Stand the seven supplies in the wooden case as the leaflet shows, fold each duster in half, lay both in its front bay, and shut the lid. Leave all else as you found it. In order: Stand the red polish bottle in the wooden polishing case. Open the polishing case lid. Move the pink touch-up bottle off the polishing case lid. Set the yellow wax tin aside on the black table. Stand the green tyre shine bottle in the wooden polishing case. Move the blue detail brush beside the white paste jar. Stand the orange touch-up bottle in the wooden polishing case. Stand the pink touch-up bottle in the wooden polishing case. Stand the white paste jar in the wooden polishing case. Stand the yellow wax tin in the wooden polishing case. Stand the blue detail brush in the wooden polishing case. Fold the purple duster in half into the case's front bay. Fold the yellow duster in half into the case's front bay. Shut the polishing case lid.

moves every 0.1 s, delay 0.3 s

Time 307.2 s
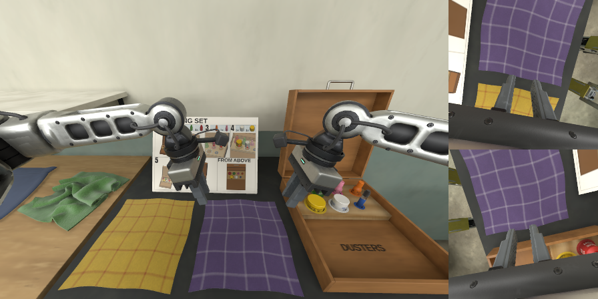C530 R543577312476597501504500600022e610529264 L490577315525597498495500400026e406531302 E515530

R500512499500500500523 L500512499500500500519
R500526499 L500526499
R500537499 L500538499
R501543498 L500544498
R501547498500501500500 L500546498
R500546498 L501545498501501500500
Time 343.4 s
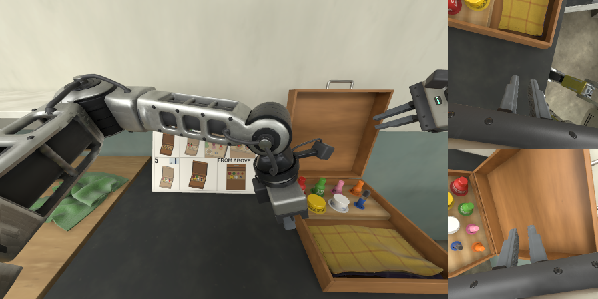C530 R609536353473561574502423564016e623533248 L536575296533595499498500400016e448519313 E515530

R488466535515501499500
R490472528512501499500
R495482518508501499500
R498492508
hold
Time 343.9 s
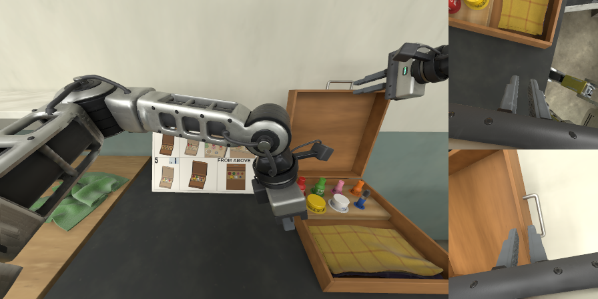C530 R602516373475538589500408539016e613529261 L536575296533595499498500400016e448519313 E515530

hold
hold
hold
hold
R501501500 L501500499
hold
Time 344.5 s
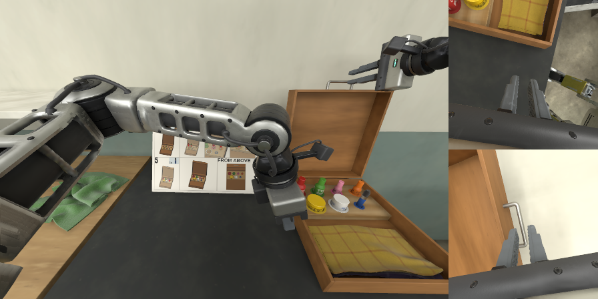C530 R601513376476534591500406535016e612528263 L536574296533595499498500400016e448519313 E515530

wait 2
R497503509500500500506
R495507518
R493508522
R495506519
R497503511
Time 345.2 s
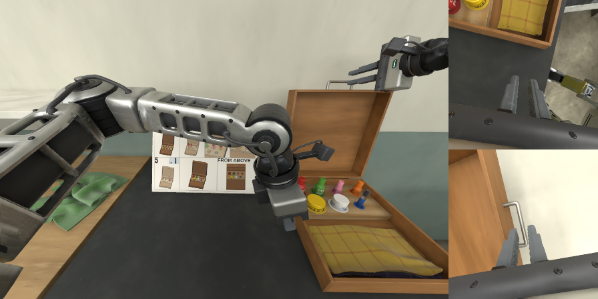C530 R601514379475534591500406535022e608528266 L536574296533595499498500400016e448519313 E515530

hold
hold
hold
R500500500500500500478
hold
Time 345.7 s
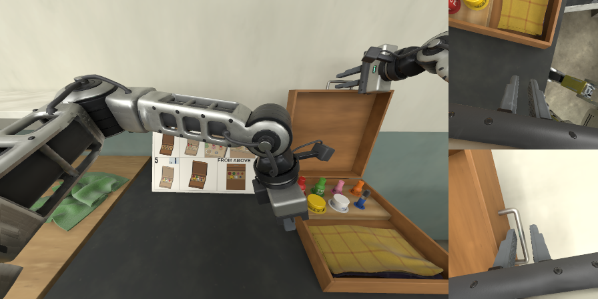C530 R599516386475533591500406535022e603527270 L536574296533595499498500400016e448519313 E515530

hold
R501498500501500500500
R500498499
R500496493
R500495485499499500500
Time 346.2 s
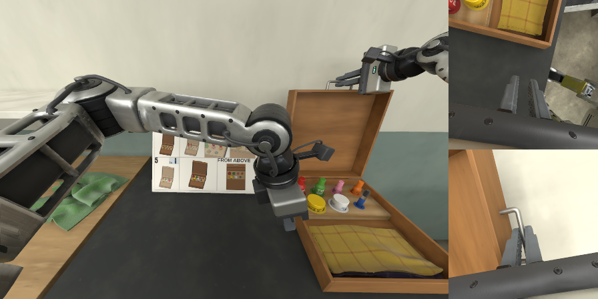C530 R599517385475534591501406535008e604528270 L536574296533594499498500400016e448519313 E515530

R500493475498498500500
R500493466498497500500
R499494457498497501500
R499495451497497501500
R499499448496497501500
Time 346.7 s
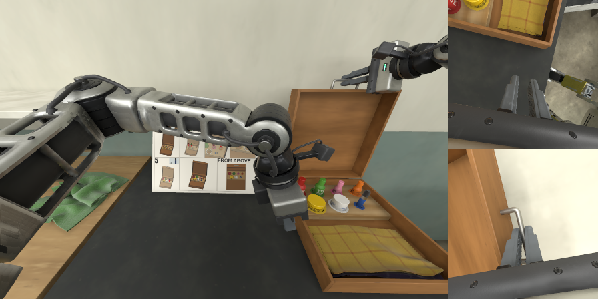C530 R599515373472535589501407537008e612529262 L536574296533594499498500400016e448519313 E515530

R499502448497496501500
R499506448497496501500
R499509448496496501500
R499513449496497501500
R499516450496497501500
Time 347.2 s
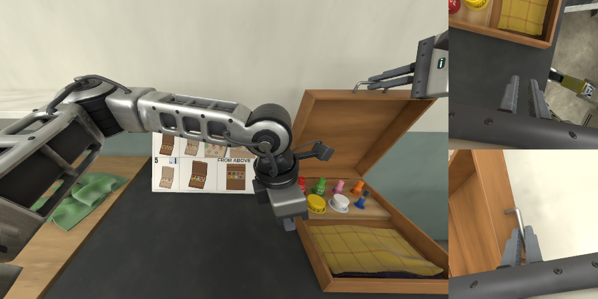C530 R598515348467539586501409541008e626533241 L536575296533594499498500400016e448519313 E515530

R500519451495496501500
R500522453495496502500
R500526455496497502500
R500529456496497501500
R500532458496497501500
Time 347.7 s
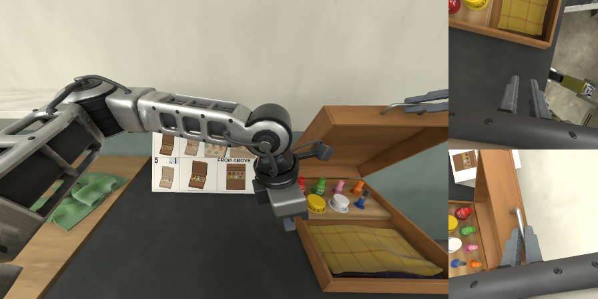C530 R598524321460543581501412547008e631537215 L536575296533594499498500400016e448519313 E515530

R500534460496497502500
R500537463495497502500e488495456
R500539465495497502500e486498462
R500541468496497502500e485497467 L500500501
R501543470496497502500e485495471
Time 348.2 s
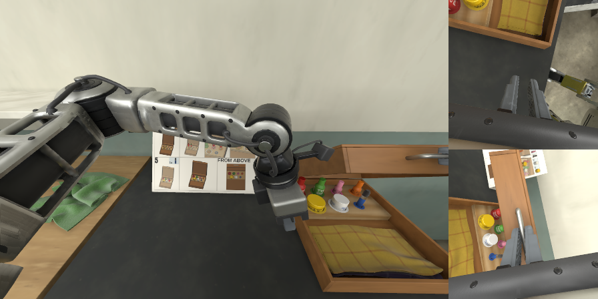C530 R597542299454547576501415553008e627534187 L536574296533594499498500400016e448519313 E515530

R501545473496497502500
R501546476496498502500
R501548479496498502500
R501548482496497502500 L500500500
R501545486496498502500
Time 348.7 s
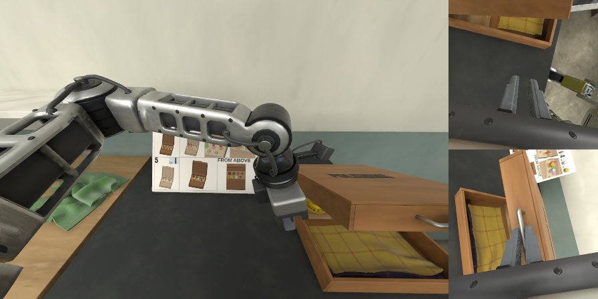C530 R597565283448550570500419558008e619532172 L536574296533594499498500400016e448519313 E515530

R501539490497498502500
R501532494497499502500
R501525496497499502500
R502519497
R502514498499500501500
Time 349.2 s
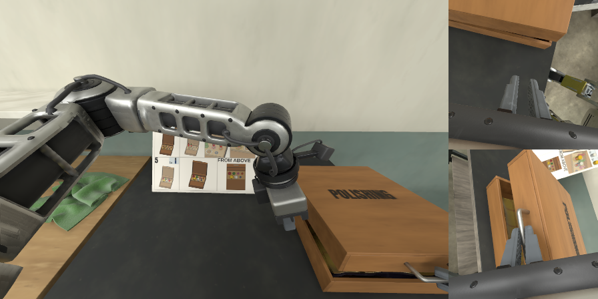C530 R596587275444552565500422563008e619534173 L536574296533594499498500400016e448519313 E515530

R502510499499500501500
R502506500
R502503500
hold
hold
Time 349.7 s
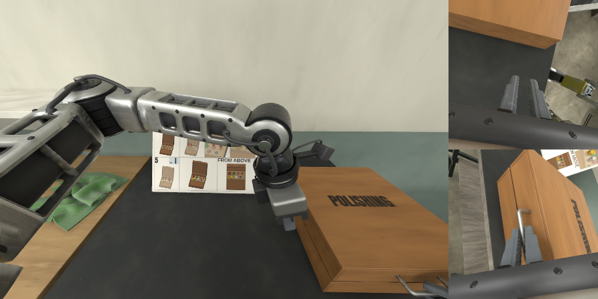C530 R596595274442552563500423564008e621535175 L536574296533594499498500400016e448519313 E515530

R502499500500500500514 L500500500500500500540
L500500500500500500540
L500500500500500500540
R500500500 L500500500500500500514
R501499499
R508492491
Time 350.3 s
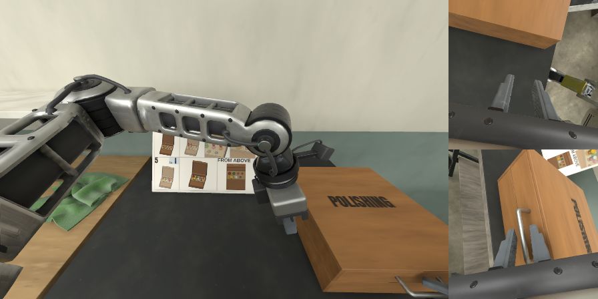C530 R597595274442552563500423564022e621535175 L536574296533594499498500400056e448519313 E515530

R516482483
R517468482
R513457486
R506450492e488496486
R501449497e491498489
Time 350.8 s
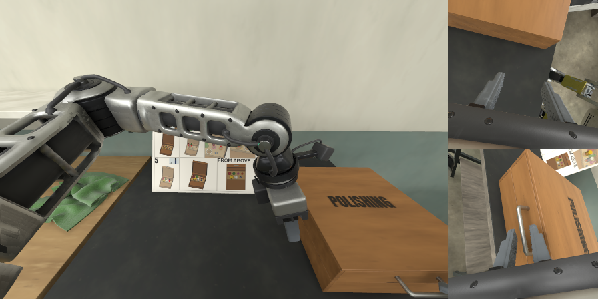C530 R602587269442552563500423564022e617533169 L536574296533594499498500400060e448519313 E515530

R499456500500500501500
R499466501
R500481501
R500494500
hold
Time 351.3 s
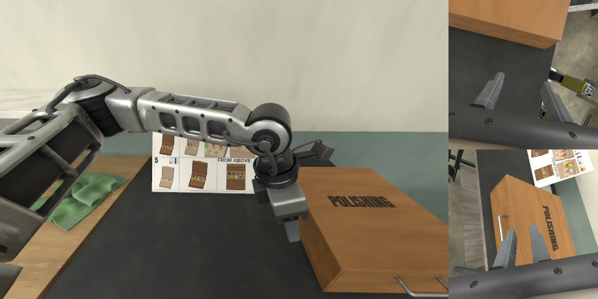C530 R604564266442552563501424564022e612531164 L536574296533594499498500400060e448519313 E515530

hold
hold
hold
hold
hold
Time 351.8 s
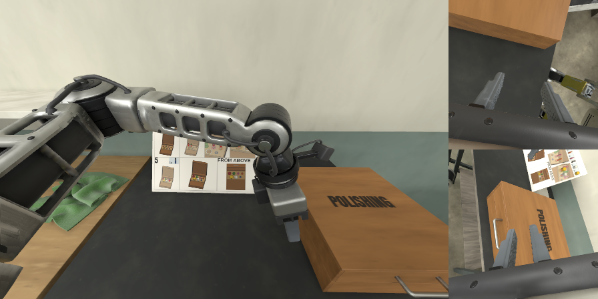C530 R604561266442552563501423564022e612531164 L536574296533594499498500400060e448519313 E515530

hold
hold
hold
hold
hold
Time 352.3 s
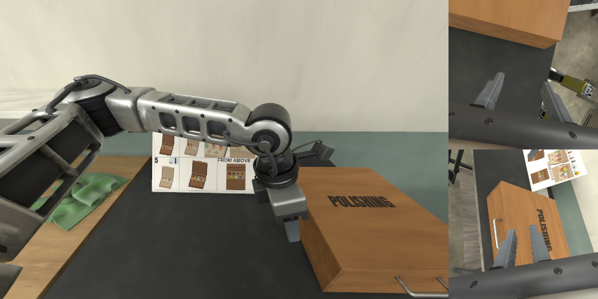C530 R604561266442552563501423564022e612531164 L536574296533594499498500400060e448519313 E515530

done
